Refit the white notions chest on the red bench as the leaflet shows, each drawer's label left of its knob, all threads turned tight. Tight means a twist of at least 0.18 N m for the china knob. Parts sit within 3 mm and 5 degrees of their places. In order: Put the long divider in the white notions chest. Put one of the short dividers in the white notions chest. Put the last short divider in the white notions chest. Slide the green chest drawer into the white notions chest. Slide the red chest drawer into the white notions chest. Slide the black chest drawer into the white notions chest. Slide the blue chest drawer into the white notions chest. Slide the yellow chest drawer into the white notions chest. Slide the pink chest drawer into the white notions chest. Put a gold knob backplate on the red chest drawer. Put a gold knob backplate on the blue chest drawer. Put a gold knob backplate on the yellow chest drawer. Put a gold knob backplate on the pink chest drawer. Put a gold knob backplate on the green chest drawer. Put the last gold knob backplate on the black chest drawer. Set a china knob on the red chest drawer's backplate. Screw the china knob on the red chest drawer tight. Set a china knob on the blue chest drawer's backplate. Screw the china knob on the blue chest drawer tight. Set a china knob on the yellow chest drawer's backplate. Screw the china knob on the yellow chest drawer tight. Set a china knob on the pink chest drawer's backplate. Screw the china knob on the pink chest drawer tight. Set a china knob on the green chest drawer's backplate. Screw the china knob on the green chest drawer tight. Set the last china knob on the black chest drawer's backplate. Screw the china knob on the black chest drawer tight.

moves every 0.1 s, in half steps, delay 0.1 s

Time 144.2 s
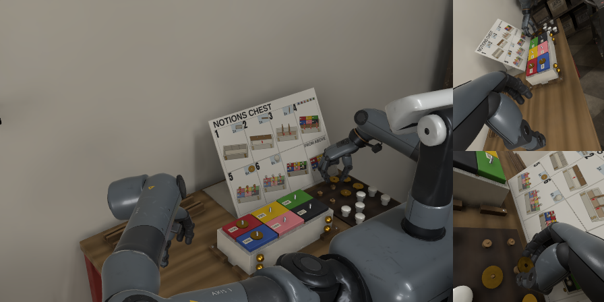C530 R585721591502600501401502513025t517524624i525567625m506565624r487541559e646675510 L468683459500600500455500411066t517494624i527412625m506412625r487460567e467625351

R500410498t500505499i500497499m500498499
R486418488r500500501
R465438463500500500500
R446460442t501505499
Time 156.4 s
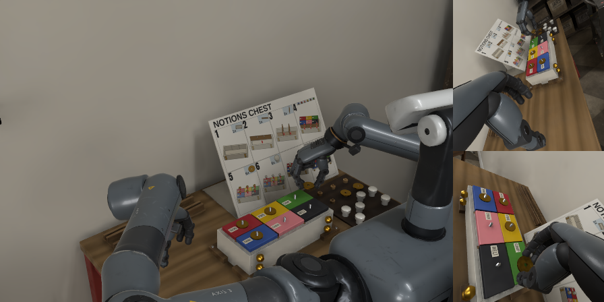C530 R553699545502600501401502514025t517526624i525568625m506565625r487542559e657669506 L468683459500600500455500411066t517494624i527412625m506412625r487460567e467625351

R440500420t499507499r500501499
R442506422498500500500
R448516430
R465530455t501506498i500497499m500498499
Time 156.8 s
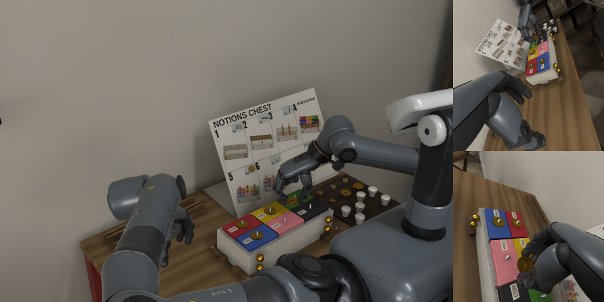C530 R540701527502600501401502514025t516526624i525568625m506566625r487542558e649673509 L468683459500600500455500411066t517494624i527412625m506412625r487460567e467625351

R485540482t501505499r500499501
R496528494r500499502
R500508498500500502500
Rm500498500
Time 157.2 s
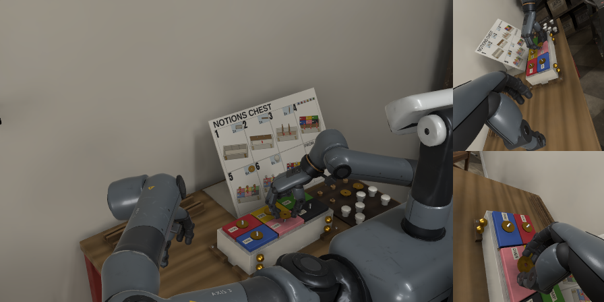C530 R536707523502600500401502514025t516525624i525568624m506566624r487542559e646677509 L468683459500600500455500411066t517494624i527412625m506412625r487460567e467625351

hold
hold
R502504502
R502508504
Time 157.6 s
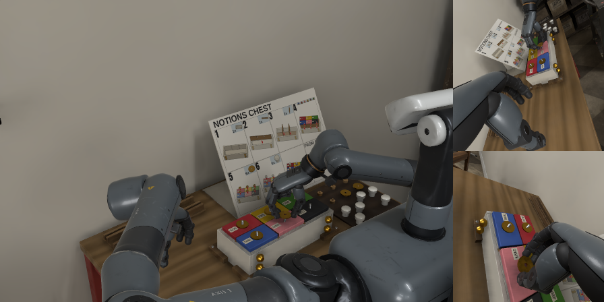C530 R536707523502600501401502514025t516525624i525568624m506566625r487542560e646677509 L468683459500600500455500411066t517494624i527412625m506412625r487460567e467625351

R500508504
R498506500
R500506500
R500508500
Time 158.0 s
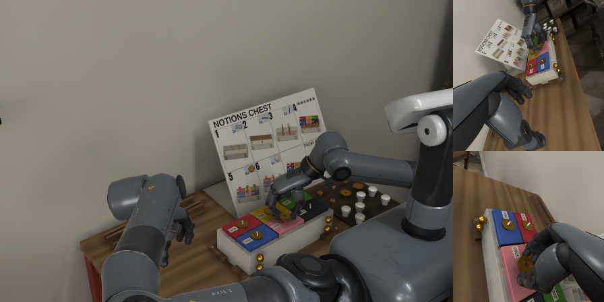C530 R536709523502600501401502514025t516525624i525568624m506566625r487542560e646678509 L468683459500600500455500411066t517494624i527412625m506412625r487460567e467625351

R500508500
R500506500
hold
hold
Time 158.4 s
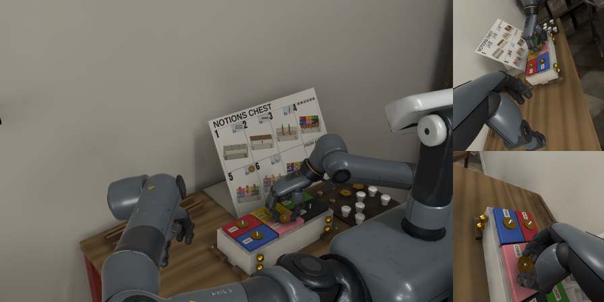C530 R536710524502600501401502514025t516525624i525568624m506566625r487542560e646679509 L468683459500600500455500411066t517494624i527412625m506412625r487460567e467625351

hold
Rt501503500i500499500m500499500
Rt500499500i500499500m500499500
Ri500501500m500501500
Rt500498500i500502500m500502500
Rt500498500i500503500m500503500
Rt500497500i500503500m500503500
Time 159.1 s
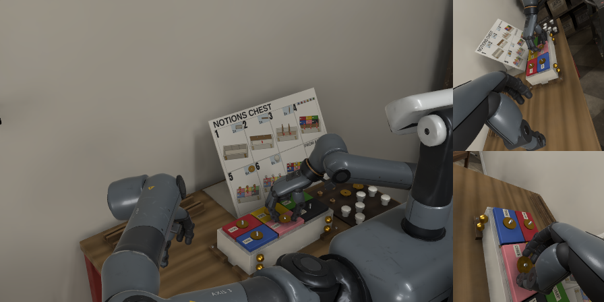C530 R536710524502600501401502514029t516524624i526570625m506567625r487542560e646679509 L468683459500600500455500411066t517494624i527412625m506412625r487460567e467625351

Rt500493500i501507500m500509500r500499503
Ri501505500r500499505
Rt501496500r500499505
Rm500502499r500500504
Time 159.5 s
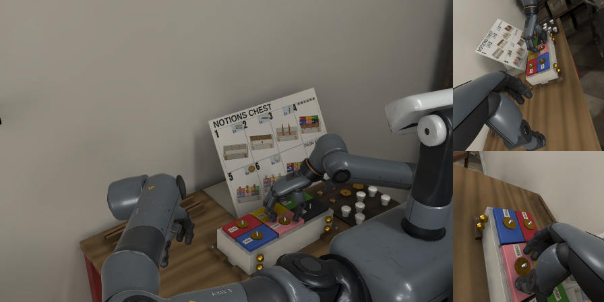C530 R536710524502600501401502514042t516517624i526576625m506576625r487540563e646679509 L468683459500600500455500411066t517494624i527412625m506412625r487460567e467625351

hold
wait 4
R500498500
R502484500
R502462500
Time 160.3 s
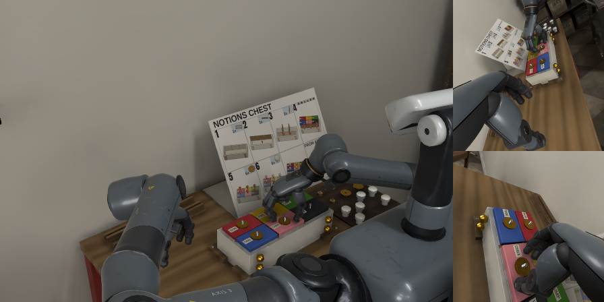C530 R536710524502600501401502514043t517517624i526576625m506577624r487541566e646679509 L468683459500600500455500411066t517494624i527412625m506412625r487460567e467625351

R516454514
R541458539
R562474562
R572490572500498500500
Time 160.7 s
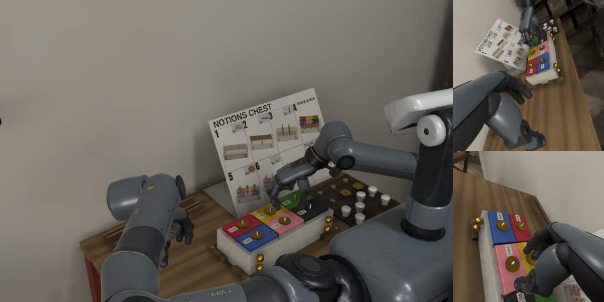C530 R540701528502600501401502514043t517517624i526576625m506577624r487541566e650674509 L468683459500600500455500411066t517494624i527412625m506412625r487460567e467625351

R578498576
R576500576500498500500
R574502576
R576502576
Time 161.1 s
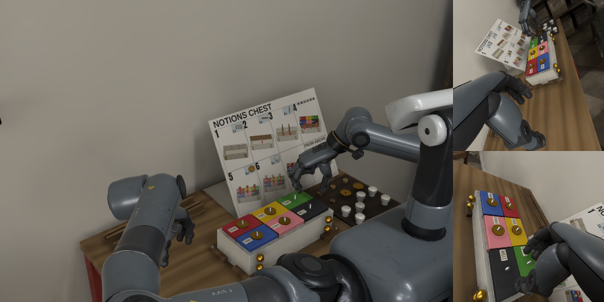C530 R557700544501600501401501513043t517517624i526576625m506577624r487541566e660668504 L468683459500600500455500411066t517494624i527412625m506412625r487460567e467625351

R576500576500498500500
R578500578e512484494
R576502576500498498500
R576500576502498498500
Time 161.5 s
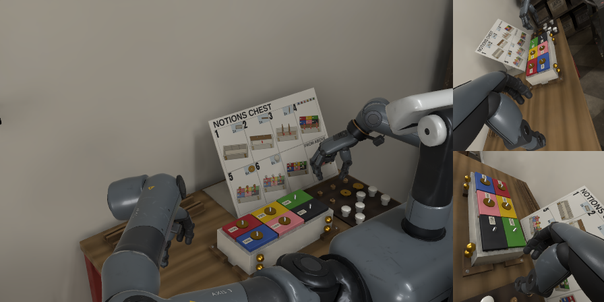C530 R575700560501600500401501511043t517517624i526576625m506577624r487541566e664665502 L468683459500600500455500411066t517494624i527412625m506412625r487460567e467625351

R574500576
R574502576
R574506576502498498500
R572514574
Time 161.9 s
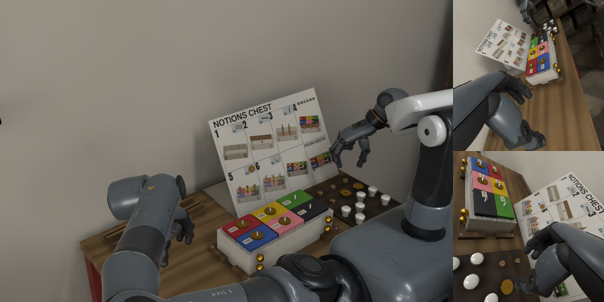C530 R592700577501600501401501510043t517517624i526576625m506577624r487541566e663665503 L468683459500600500455500411066t517494624i527412625m506412625r487460567e467625351

R556538558
R531572533500500500500
R512584512
R502572502e496520496
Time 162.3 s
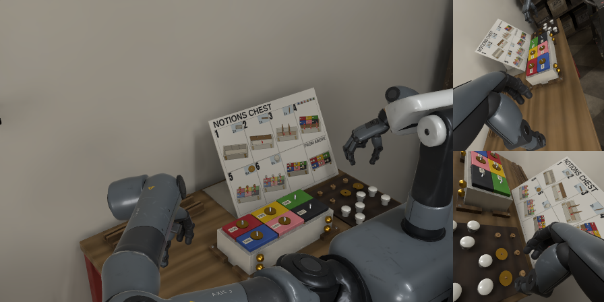C530 R605708589501600501400501509043t517517624i526576625m506577624r487541566e657668506 L468683459500600500455500411066t517494624i527412625m506412625r487460567e467625351

R498544500
R500518498
hold
hold
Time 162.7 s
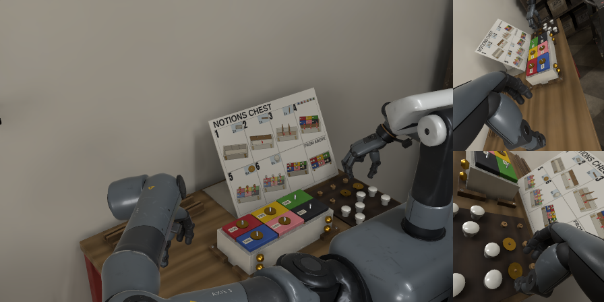C530 R605719589502600501400502509043t517517624i526576625m506577624r487541566e656671506 L468683459500600500455500411066t517494624i527412625m506412625r487460567e467625351

hold
R498522500
R498542500
R500548500
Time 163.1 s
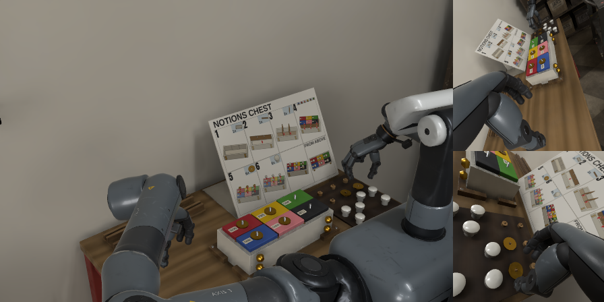C530 R605721589502600501400502509043t517517624i526576625m506577624r487541566e656672506 L468683459500600500455500411066t517494624i527412625m506412625r487460567e467625351

R500540502
R498524500
hold
hold
